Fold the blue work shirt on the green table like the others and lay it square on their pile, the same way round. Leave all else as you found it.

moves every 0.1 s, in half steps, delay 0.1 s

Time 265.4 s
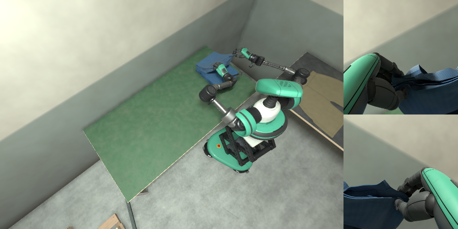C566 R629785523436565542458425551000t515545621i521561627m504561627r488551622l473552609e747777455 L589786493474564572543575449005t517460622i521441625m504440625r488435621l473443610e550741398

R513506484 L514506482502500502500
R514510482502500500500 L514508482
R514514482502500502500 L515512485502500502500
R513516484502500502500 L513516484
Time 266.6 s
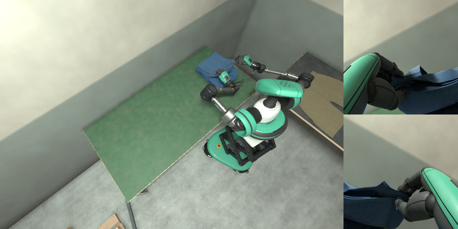C566 R636798514434561544460422548000t515545621i521561627m504561627r488551622l473552609e754781446 L596798485472560575540578452005t517460622i521441625m504440625r488435621l473443610e554748403

R508526489502500502500 L508524489502500500500
R508524491502500502500 L508524489502500502500
R506524489502500502500 L508524491502500502500
R508524491 L508524491e510512510
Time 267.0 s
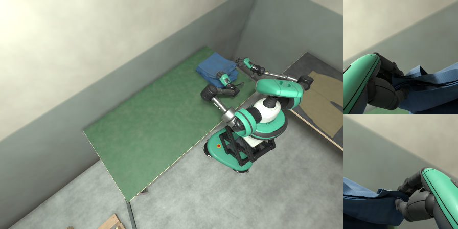C566 R638804512433560545461421547000t515546621i521561627m504561627r488551622l473552609e755785442 L597804483471559575539579453005t517460622i521441625m504440625r488435621l473443610e555752405

R505522493502500500500 L506520491502500500500
R505518493i499479492 L505516493
R505514495 L503514496
R503510496 L502508498e496516499
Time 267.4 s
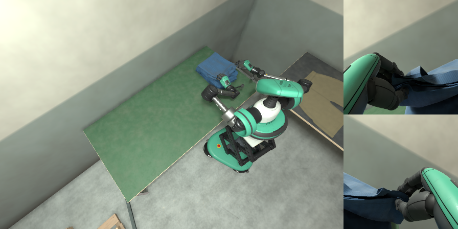C566 R639808511433559545461421547000t515545621i522561627m504561627r488551622l473552609e755790439 L599808482471558576539580454005t517460622i521441625m504440625r488435621l473443610e556754407

Rr500499500 L500504498500500502500
hold
hold
hold
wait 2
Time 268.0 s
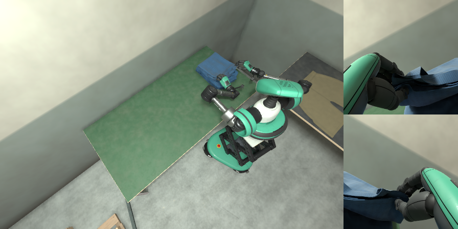C566 R639808511433559545461421547000t515545622i522561627m504561627r488551622l473552609e755791438 L599808482471558576538580454005t517460622i521441625m504440625r488435621l473443610e556756407

hold
hold
hold
hold
hold
hold
hold
hold
hold
hold
hold
hold
hold
R500500500502500500500
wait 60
R500502498 L500502498
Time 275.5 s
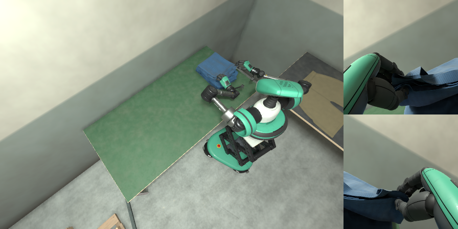C566 R639808511433559546461420546000t515545622i522561627m504561627r488551622l473552609e754792438 L599808482471558576538580454005t517460622i521441625m504440625r488435621l473443610e556756407

R503506496500500502500 L501506496502500500500
R505512497 L503510496
R505516495502500502500 L503514494
R505520495 L501518494502500500500
